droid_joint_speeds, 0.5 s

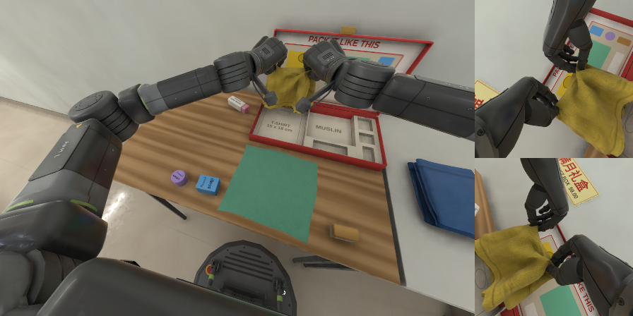R joints 105 37 -94 103 20 -48 52, 668 -72 193, 72 -6 -69, 58 60 55, 0, tips 16 44 122, 18 58 126, 5 57 125, -13 51 122, -28 52 109. L joints 90 32 -76 98 19 -45 42, 680 37 192, 72 -6 -69, -54 57 -62, 0, tips 15 -46 121, 20 -60 126, 4 -55 124, -12 -52 122, -28 -54 109. Torso joints 186. Base. Camera 148 19 456, 53 16 -83, 24 -97 -4

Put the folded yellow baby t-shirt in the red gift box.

[-0.05, -0.02, 0.01, -0.07, -0.08, 0.05, 0.01, 1.00, 0.000, 0.000, 0.000, 0.000, 0.000, 0.000, 0.000, 0.000, 0.000, 0.000, 0.000, 0.000, 0.000, 0.000, 0.000, -0.01, -0.02, -0.03, -0.07, -0.07, 0.08, 0.03, 1.00, 0.000, 0.000, 0.000, 0.000, 0.000, 0.000, 0.000, 0.000, 0.000, 0.000, 0.000, 0.000, 0.000, 0.000, 0.000, -0.001, 0.000, 0.000, 0.000]
